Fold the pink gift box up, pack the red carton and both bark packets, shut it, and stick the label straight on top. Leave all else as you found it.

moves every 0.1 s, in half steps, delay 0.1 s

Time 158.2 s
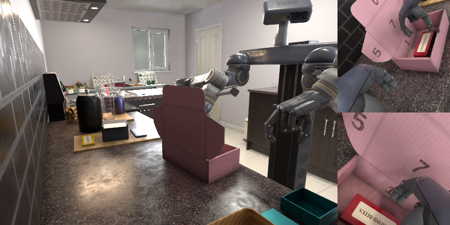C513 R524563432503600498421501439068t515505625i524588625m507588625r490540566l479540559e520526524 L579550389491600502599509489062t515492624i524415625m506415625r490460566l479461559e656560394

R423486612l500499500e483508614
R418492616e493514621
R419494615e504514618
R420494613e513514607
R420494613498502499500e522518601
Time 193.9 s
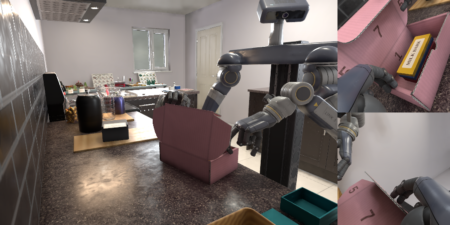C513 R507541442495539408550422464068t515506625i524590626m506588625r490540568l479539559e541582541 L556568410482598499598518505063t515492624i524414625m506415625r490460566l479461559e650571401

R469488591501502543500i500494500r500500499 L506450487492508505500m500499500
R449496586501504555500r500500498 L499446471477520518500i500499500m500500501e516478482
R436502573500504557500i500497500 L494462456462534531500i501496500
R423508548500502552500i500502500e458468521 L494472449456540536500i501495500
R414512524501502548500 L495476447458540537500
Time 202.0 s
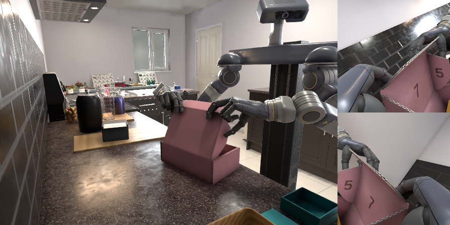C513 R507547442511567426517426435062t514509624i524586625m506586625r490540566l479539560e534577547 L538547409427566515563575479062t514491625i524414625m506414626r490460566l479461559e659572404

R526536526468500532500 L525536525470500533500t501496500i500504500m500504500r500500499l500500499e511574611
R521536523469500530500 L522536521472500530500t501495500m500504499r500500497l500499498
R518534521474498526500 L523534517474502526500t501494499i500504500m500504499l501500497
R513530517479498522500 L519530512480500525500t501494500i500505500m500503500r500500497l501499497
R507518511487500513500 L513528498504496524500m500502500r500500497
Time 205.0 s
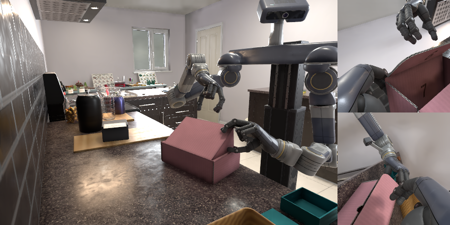C513 R538542449467586461572496431062t515508624i524586625m506586625r490540566l479539560e507542541 L545560412403525505523594474048t513482624i524417626m506421625r490459565l479461558e653591450

R525542471500504504500
R506532490496502502500
R497528498492500505500
R493530496490498508500
R493528493489500510500
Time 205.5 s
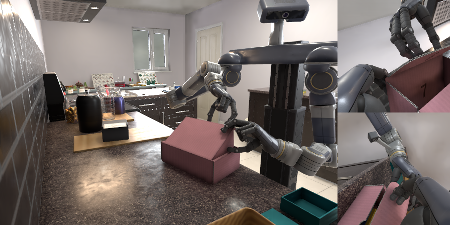C513 R543553441459582460570500428062t515508624i524586625m506586625r490540566l479539560e509547536 L545560412403525505523594473047t513482624i524418626m506421625r490459565l479461558e653591450

R491524492488500511500
R487522490490500513500
R486520489491500511500
R484520488491500511500m500501501
R485518486491502511500e509514512 Lt502510501i500495500m500494501
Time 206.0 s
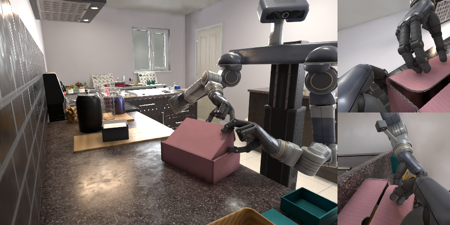C513 R541558438452573452570499429062t515508624i524586625m506585624r490540566l479539560e512554540 L546560412403525505523594473046t513481624i524420626m506421625r490459565l479461558e653591450

R487512490
L500504500501500498500t503508501i500499500m500499500
Rm499502502 Lt504508501i500500499m500500499r500500501l500500502
L500506500t504512501i500498500m500498500
Lt505514500i500497500m500497500
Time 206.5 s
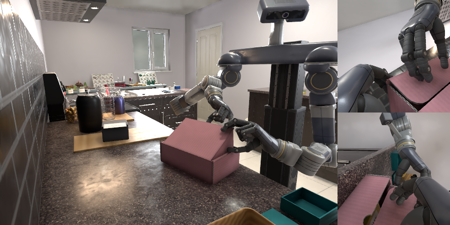C513 R540560437449569449570500429062t515508624i524586625m507585625r490540566l479539560e513554541 L545560412403525505523594473050t512482624i524417625m506417625r490459565l478461559e653591450

Lt506516500
Lt507518500
Rm500502501 Lt507519499
Lt508521499
Lt509522499
R504500493m499502500 L501512498t509523499
R515498488500504500500 L503514499t510524499e517498487
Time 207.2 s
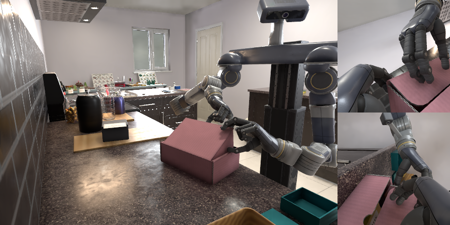C513 R539560437449569449570500429062t515508624i524586625m507585626r490540566l479539560e513554540 L545559412403525505522594473055t512485624i524415626m506414625r490459566l478461560e653591450

R510500487 Lt511525498e520498487
R502502489 Lt512527498
R495504492 L500514500t512529497
R494506494m499504501 Lt513530496
R494504494 Lt514530496
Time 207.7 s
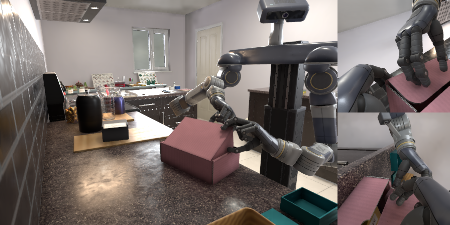C513 R541560435448569450569499428062t515508624i524586625m506584625r490540566l479539560e513555538 L546559412403524505522594473056t512485624i524414626m506414625r490459566l478461560e654590449

Rm500504501 Lt515528496
Lt516525496
Lt515523496
Lt513521497
Lt510519497
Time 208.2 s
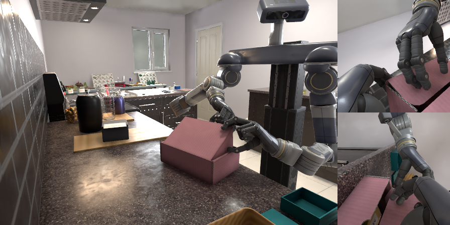C513 R541561434448569450569499428062t515508624i524586625m506586625r490540566l479539560e513555538 L546559412403524505522594473056t515485624i524414626m506414625r490459566l478461560e654590449

Lt509520497
R500492500 L500516500t505520498
R503486502 L502516501t507520498i500502500e516496489
R502488501m499502500 Lt505520499e517496487
R498496496 L501516498t500519498i500503500
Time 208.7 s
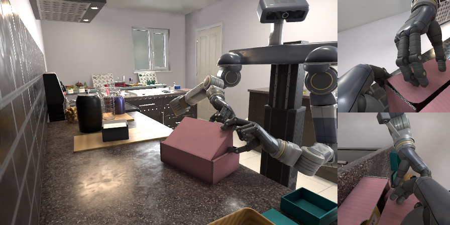C513 R541559435448569450569500428063t515508624i524586625m507587626r490540566l479539560e512554537 L546559412403524505522594473055t514483622i523413625m506414625r490459566l478461560e656590448

R494502494 Lt502520498
R493502493m499500500 Lt504520499i501504500
R492502495m498500500 Lt501519499
Lt505520499i501504500
Lt505519499
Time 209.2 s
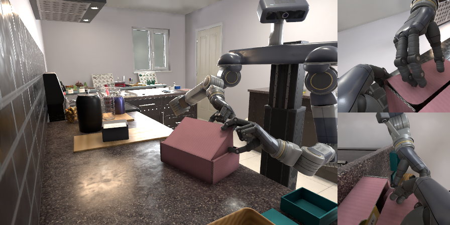C513 R541560434448569450570500428063t515508624i524586625m507588625r490540566l479539560e512554537 L546560413403525505522594474054t512483621i523413625m506414625r490459566l478461560e656590448

Rm499499500 L501514498t505520499i501504500
Rm499498500 Lt505520500
hold
Rt500503500i500497500m499497500 L501514498498500496500t503519499
R497498498t500512500i500488500m500488500 L498512503482500487500t505519499i501504500e523492467
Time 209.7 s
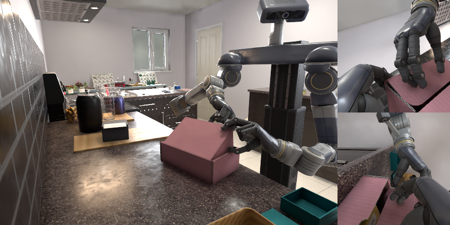C513 R541560434448569450570500428063t515508624i524586625m507587625r490540566l479539560e512554537 L546560413403525505523594474054t512483621i524414625m506414625r490459566l478461560e657590448

Ri500488500 L496508510465500476500t504520499
Rt500511500i500488500m499488500e512522491 L497506508472502480500t505520500
Rt500510500i500495500m499488500e531550484 Li501504501
Ri500495500m499488500e543560480
Rt500503500i500495500m499494500e547558477
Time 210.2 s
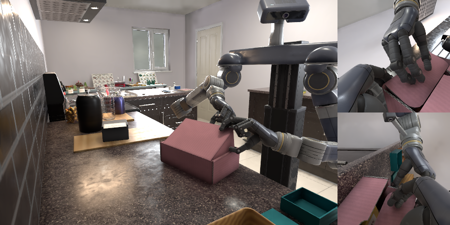C513 R541560434449570450570500428034t515524625i524571625m508575626r490540566l479539560e518562534 L546559414406535500532585458056t514486621i523415625m506414625r490459566l478461560e662588438

Rt500502500i500496500m499494500e548554476 L500510500498500496500
Rt500503499m499497499r500500499l500500499e549548474 Li501502500
Rt500508498i499497499m499494498r500500497l500500498e551544475
Rt501512497i499495498m499492497l501500497e547538477 L497512501498500496500
R496502502i499495499m499493498r500500497 L496514507484502492500i502502500
